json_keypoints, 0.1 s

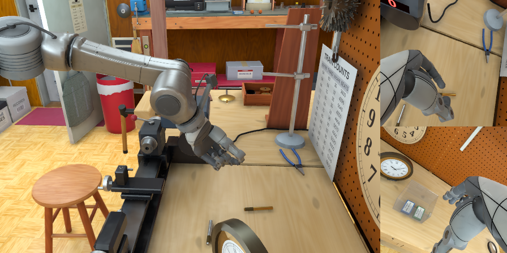R 483 68 1163, 0 0 -100, 100 0 0, 104, tips 9 -10 133, 25 112 135, 7 113 135, -11 113 131. L 744 605 924, 82 -20 -53, 29 -64 71, 8, tips 17 -33 122, 18 -68 123, 7 -47 80, -11 -44 71. Camera 739 -9 1328, -16 88 -45, 99 16 -3
{"right": {"points": [483.0, 68.2, 1283.1, 420.9, 68.0, 1163.2, 544.6, 67.9, 1163.0], "thumb": [8.8, -9.9, 133.1], "index": [24.9, 112.2, 134.9], "middle": [6.5, 112.7, 135.4], "ring": [-11.4, 113.1, 131.4]}, "left": {"points": [645.2, 629.2, 987.8, 748.2, 596.0, 934.2, 740.1, 613.7, 914.7], "thumb": [16.9, -33.4, 122.0], "index": [18.4, -67.7, 123.4], "middle": [6.8, -46.7, 80.3], "ring": [-11.2, -43.8, 71.0]}}

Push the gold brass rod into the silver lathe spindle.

{"right": {"points": [482.9, 68.0, 1283.1, 420.9, 67.9, 1163.1, 544.6, 67.8, 1163.0]}, "left": {"points": [668.6, 613.5, 974.2, 757.9, 584.7, 898.1, 749.1, 606.5, 884.4], "thumb": [16.5, -33.2, 122.0], "index": [18.3, -67.6, 123.3], "ring": [-11.1, -43.8, 71.0]}}
